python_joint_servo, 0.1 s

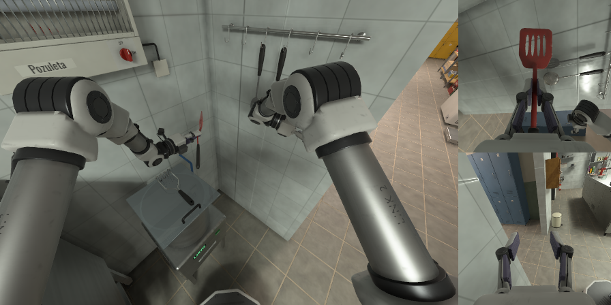R joints 127 -11 75 -53 -106 -38, 551 -345 1301, -46 -87 -18, -87 48 -10, 58. L joints 124 -1 98 -49 64 -88, 725 96 1202, 72 -68 -14, -10 -30 95, 8. Torso joints 810. Camera 141 -6 1628, 73 -6 -68, -8 -100 0
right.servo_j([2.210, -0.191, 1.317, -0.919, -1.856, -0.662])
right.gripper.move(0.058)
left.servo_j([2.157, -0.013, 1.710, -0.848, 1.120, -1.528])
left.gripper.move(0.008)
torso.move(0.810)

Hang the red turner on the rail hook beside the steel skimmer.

right.servo_j([2.209, -0.145, 1.260, -0.703, -1.829, -0.689])
left.servo_j([2.167, -0.040, 1.756, -0.837, 1.409, -1.538])
left.gripper.move(0.000)
